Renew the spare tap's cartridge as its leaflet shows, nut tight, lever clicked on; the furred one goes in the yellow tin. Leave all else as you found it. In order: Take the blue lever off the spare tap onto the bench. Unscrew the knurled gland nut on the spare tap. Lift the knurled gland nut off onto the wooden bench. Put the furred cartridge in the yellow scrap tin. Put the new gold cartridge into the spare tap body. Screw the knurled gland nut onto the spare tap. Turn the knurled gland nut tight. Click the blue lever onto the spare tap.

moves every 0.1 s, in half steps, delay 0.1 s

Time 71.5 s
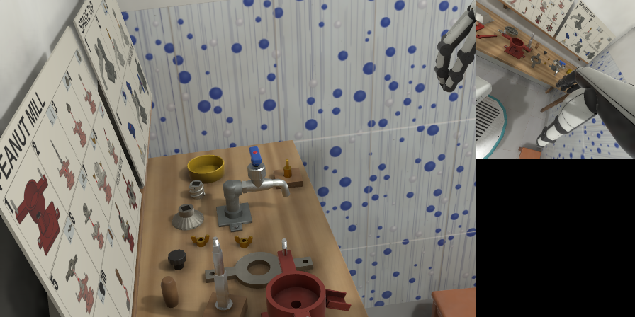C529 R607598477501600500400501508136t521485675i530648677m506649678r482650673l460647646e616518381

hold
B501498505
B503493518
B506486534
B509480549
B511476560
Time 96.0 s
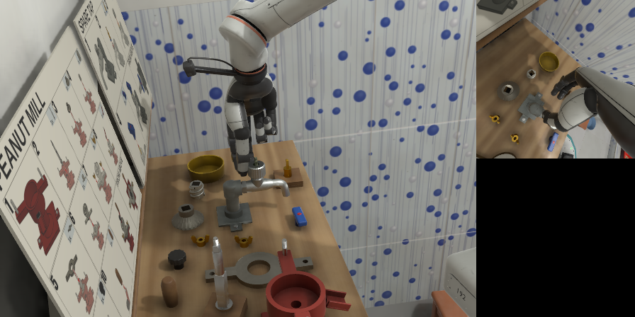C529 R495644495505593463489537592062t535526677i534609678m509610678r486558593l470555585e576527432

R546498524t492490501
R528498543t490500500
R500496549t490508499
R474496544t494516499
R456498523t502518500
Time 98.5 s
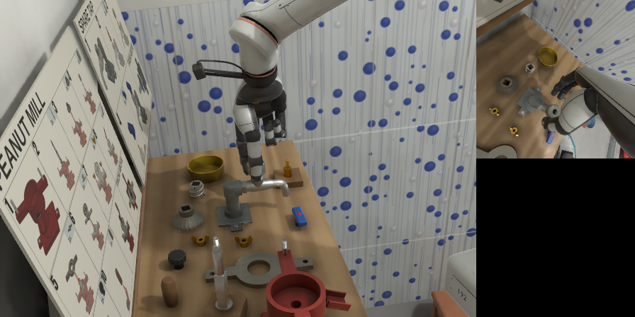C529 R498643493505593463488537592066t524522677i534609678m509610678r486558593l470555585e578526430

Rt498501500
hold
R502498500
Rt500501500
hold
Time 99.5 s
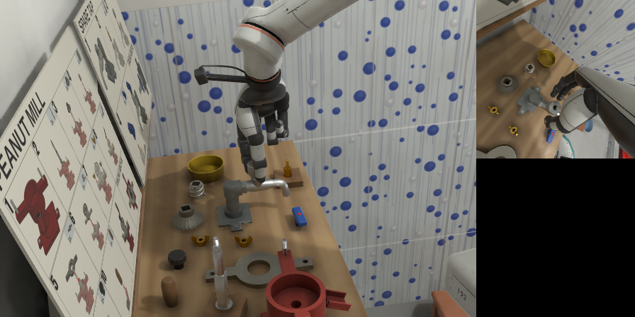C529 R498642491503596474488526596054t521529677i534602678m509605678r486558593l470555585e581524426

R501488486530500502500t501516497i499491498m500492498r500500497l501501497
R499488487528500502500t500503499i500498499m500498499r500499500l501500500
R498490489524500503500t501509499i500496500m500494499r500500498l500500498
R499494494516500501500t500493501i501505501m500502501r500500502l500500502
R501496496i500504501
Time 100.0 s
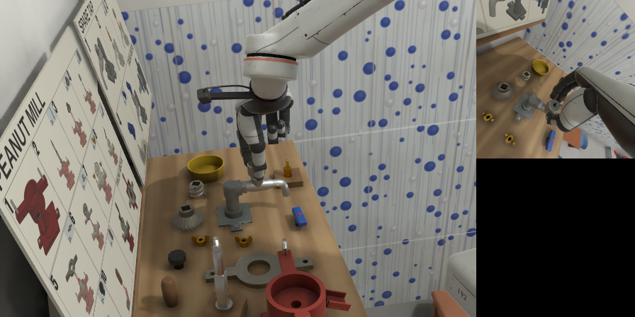C529 R498639489500600499487501599036t522539675i533596677m509597677r486557592l470556583e586521418

hold
R502500498500500500500
Rm500501500
hold
Rt500505500i500495500m500495500
R502498500500498500500t500505500m500495500
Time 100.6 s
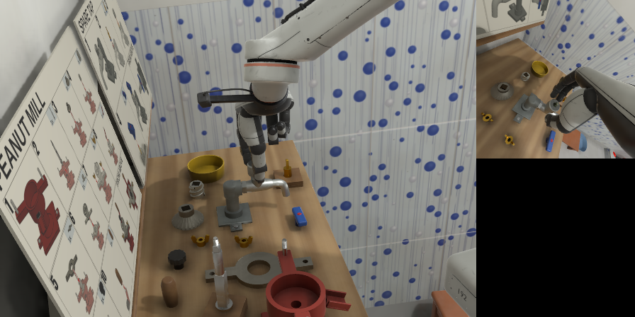C529 R498639489500600500487500599047t522532676i533600678m509601678r486557594l470556585e587521418

Ri500495500m500495500
R502500500500498500500t500503500i500495500m500495500
R500500500500498500500t500503500i500495500
R500498498500496500500t500503500i500495500m500495500
Rt500503500i500495500m500495500
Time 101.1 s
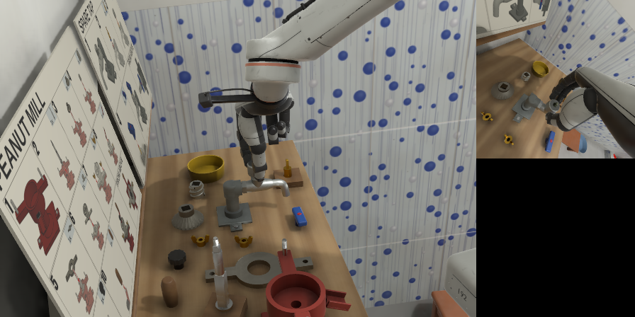C529 R498639489500600500485500599033t522538676i533592678m509592678r486557594l470556585e587521418

R502498498500498500500t500504500i500499500m500495500
R502498500500488500500t500503499i500497499m500498499
R500498498500470500500t500512497i499493498m500495497r500500497l500500497
R500498498500454502500t501521494i498488497m500491496r500500496l501500496
R502498498500446502500t502524493i498487496m500489496r500500496l501501496
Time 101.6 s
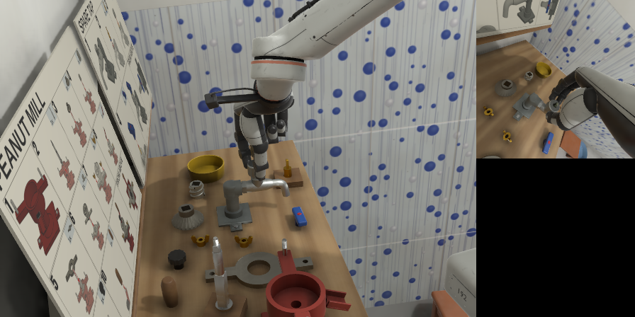C529 R498639489501600500473500596028t522540676i534590678m509589678r486557593l470556584e589520417

R502498498500446502500i498487496m499488495r500500496l501501496
R502498498500454502500r500500496
R502496498500462502500r500500496l501501497
R502496498500470502500i498487496r499501496l500501497
R502496500500474502500
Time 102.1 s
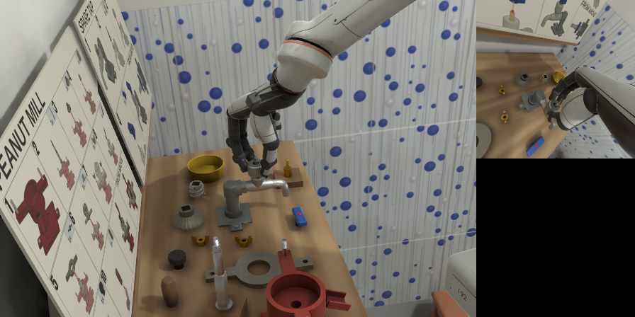C529 R498639489500600500434500575026t521542676i534589678m508589677r486557586l470557578e595519417

R502498500500478502500m500489496r500501496l500501497
R502498498500480500500
R500498498500478500500t503523494r500501497l500501497
R500498498498478500500
R502498500498478502500r499502498
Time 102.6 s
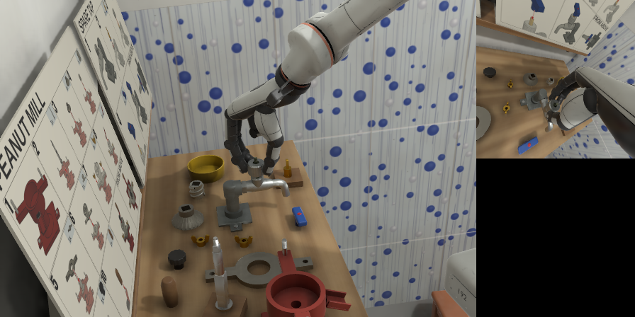C529 R498639489500600501419500559026t521542676i534589678m508589677r486558581l469559573e595519418

R502498498498474502500
R502498498500472500500
R500498498500468500500
R500498498498460502500
R500498500498452502500
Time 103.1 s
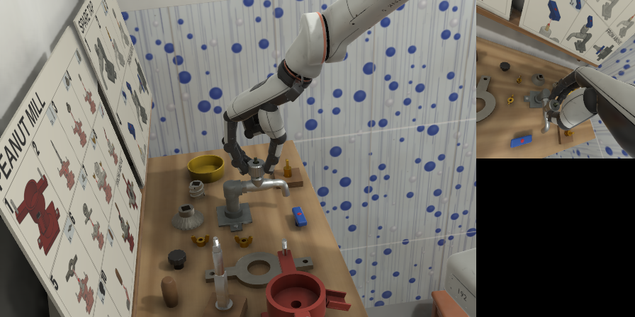C529 R498639489501600501407500537025t521542676i534589678m508589678r486560579l469559572e594519421

R500496500498442502500
R500496498498440502500
R500498498498448502500t504523493i497486496r500501500
R500496498498462500500
R500492500498480500500
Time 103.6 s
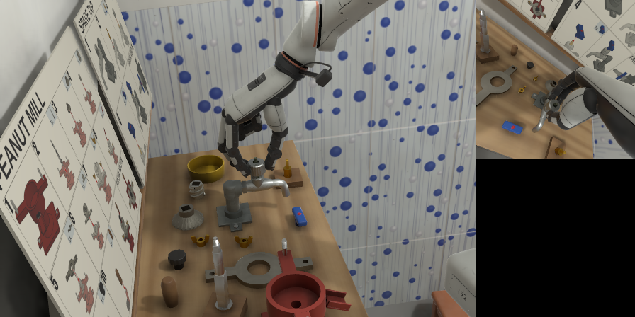C529 R498639489500600501401500488026t521542676i534589678m508589678r486560580l469559572e589522430

R500488500
hold
hold
hold
hold
hold
